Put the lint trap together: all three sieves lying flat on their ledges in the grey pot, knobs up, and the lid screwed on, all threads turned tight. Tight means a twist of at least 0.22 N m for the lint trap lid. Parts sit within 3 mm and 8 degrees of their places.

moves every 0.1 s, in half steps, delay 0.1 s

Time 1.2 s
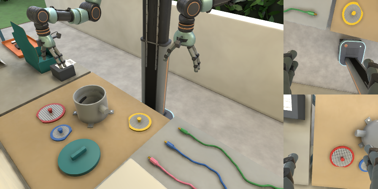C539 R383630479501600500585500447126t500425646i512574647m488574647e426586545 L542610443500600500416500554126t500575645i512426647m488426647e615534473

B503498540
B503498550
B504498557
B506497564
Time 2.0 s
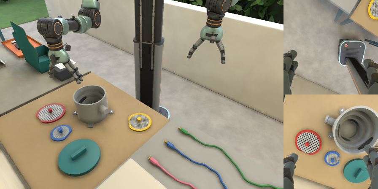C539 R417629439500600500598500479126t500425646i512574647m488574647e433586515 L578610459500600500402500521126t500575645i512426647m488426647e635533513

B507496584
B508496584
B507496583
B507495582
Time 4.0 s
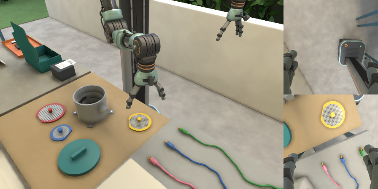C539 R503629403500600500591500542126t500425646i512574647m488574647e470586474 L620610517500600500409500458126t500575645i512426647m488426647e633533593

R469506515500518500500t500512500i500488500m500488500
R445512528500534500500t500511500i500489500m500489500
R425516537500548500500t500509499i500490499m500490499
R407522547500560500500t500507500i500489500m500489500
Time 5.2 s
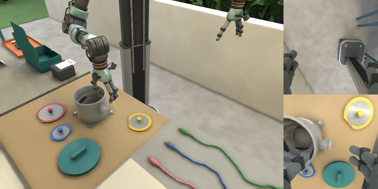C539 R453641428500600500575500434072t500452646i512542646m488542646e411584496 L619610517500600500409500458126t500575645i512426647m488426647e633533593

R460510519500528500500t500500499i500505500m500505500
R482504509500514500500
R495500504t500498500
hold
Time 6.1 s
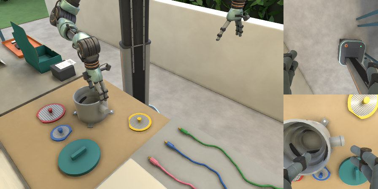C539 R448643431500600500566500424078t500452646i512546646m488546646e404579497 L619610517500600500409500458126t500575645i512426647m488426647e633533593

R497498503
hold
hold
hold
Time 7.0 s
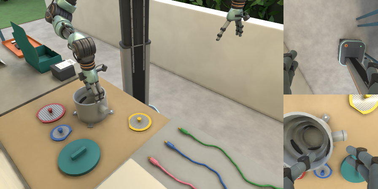C539 R440643428500600500563500422055t500464646i512535646m488535646e396571493 L620610517500600500409500458126t500575645i512426647m488426647e633533593

R395508457500514500500t500512500i500488500m500488500
R395512457500514500500t500508498i500494499m500494499
R399518458500514500500t500503500i500498500m500498500
R408532461498516501500t500507498i500496499m500496499
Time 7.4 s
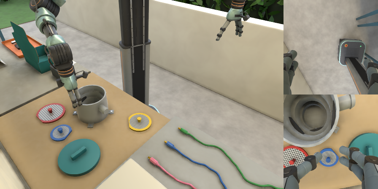C539 R419646419500600501554501416030t500476645i512524646m488524646e390561488 L619610517500600500409500458126t500575645i512426647m488426647e633533593

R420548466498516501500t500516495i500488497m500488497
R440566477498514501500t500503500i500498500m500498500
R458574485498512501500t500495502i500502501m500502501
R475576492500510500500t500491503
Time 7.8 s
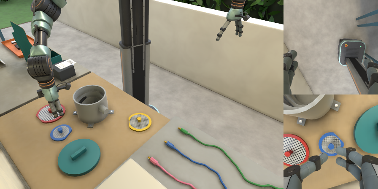C539 R403657412500600500545500411016t500485643i512518645m488518645e397569485 L619610517500600500409500458126t500575645i512426647m488426647e633533593

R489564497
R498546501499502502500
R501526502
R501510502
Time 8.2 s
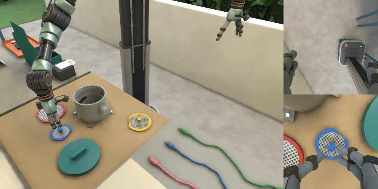C539 R401669411500600500542500409027t500478645i512521646m488521646e405574482 L619610517500600500409500458126t500575645i512426647m488426647e633533593

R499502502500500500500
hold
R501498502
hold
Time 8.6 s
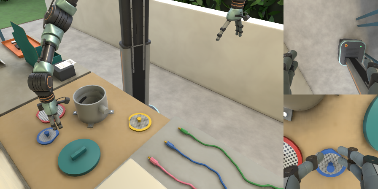C539 R401670411500600500542500409027t500478645i512521646m488521646e405575482 L619610517500600500409500458126t500575645i512426647m488426647e633533593

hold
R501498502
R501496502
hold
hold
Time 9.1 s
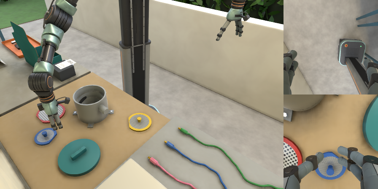C539 R401670411500600500542500409027t500478645i512521646m488521646e405575482 L619610517500600500409500458126t500575645i512426647m488426647e633533593

hold
R500486500
R500470500
R499444502
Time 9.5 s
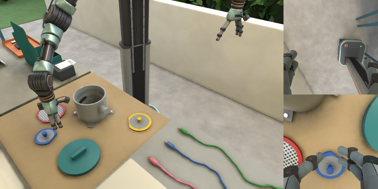C539 R401667411500600500542500409027t500478645i512521646m488521646e403573482 L619610517500600500409500458126t500575645i512426647m488426647e633533593

R499422502
R499406502
R499408502
R501426504
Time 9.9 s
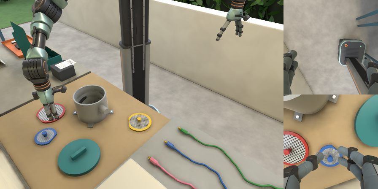C539 R401650411500600500542500409027t500478645i512521646m488521646e391561484 L619610517500600500409500458126t500575645i512426647m488426647e633533593

R502452501
R501476502
hold
R499498502
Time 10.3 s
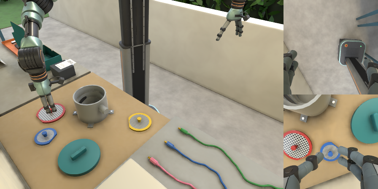C539 R402644411500600500542500409027t500478645i512521646m488521646e387555484 L619610517500600500409500458126t500575645i512426647m488426647e633533593

hold
B501500499
B508496494
B519489486
B527484481
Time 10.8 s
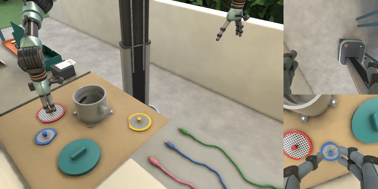C539 R400643411500600500541500409027t500478645i512521646m488521646e386555482 L619610515500600500409500459126t500575645i512426647m488426647e633533587

B525486483
B513493491
hold
hold
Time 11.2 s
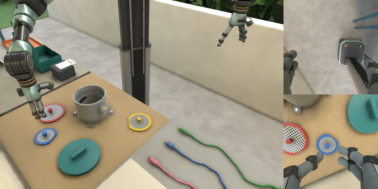C539 R393645402500600501537501407027t500478645i512521646m488521646e383555478 L616610496500600501407501463126t500575645i512426647m488426647e634533575

hold
hold
hold
hold
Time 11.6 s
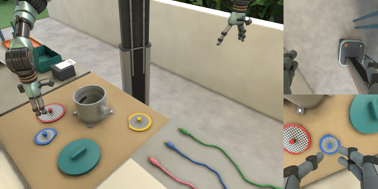C539 R394643407500600500537500407027t500478645i512521646m488521646e383555478 L617610502500600500407500463126t500575645i512426647m488426647e633533576

hold
hold
hold
hold
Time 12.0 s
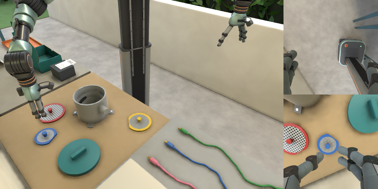C539 R394644404500600500537500407027t500478645i512521646m488521646e383555478 L616610499500600500407500462126t500575645i512426647m488426647e634533575

R495508505 L502498506
R490524501
R482546501500498500500
R474562503
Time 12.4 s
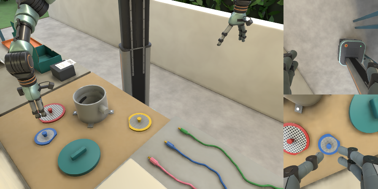C539 R392647405500600500537500407027t500478645i512521646m488521646e386559478 L617610500500600500407500463126t500575645i512426647m488426647e633534576

R469576507498498501500
R469576509498498501500
R475566509
R485554506
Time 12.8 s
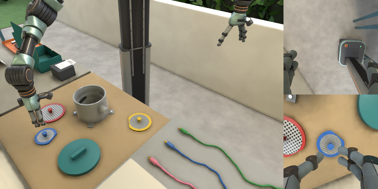C539 R386662406500600500539500408027t500478645i512521646m488521646e394569477 L617610500500600500407500462126t500575645i512426647m488426647e633534576

R492534502
R498520501
hold
R501500502500498500500
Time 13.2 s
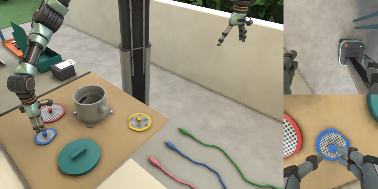C539 R385669407500600500539500408027t500478645i512521646m488521646e398572475 L617610500500600500407500463126t500575645i512426647m488426647e633534576

hold
hold
R499506502
R498516501
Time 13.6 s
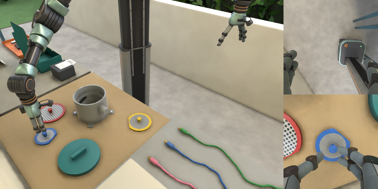C539 R385669407500600500540500408027t500478645i512521646m488521646e399572475 L617610500500600500407500463126t500575645i512426647m488426647e633534576

R500528500
R499536498
R500536500
R500532500
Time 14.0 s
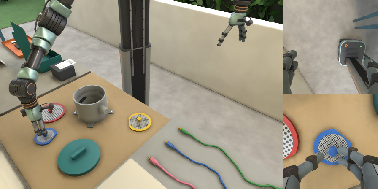C539 R385676406500600500539500408027t500478645i512521646m488521646e405575470 L617610500500600500407500463126t500575645i512426647m488426647e633534576

R501522502
R501514502
hold
R499500502
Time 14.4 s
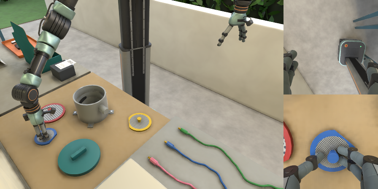C539 R385680406500600500540500408027t500478645i512521646m488521646e409576467 L617610500500600500407500462126t500575645i512426647m488426647e633534576

hold
hold
Rt500504500i500497500m500497500
Rt500505500i500496500m500496500
Rt500505500
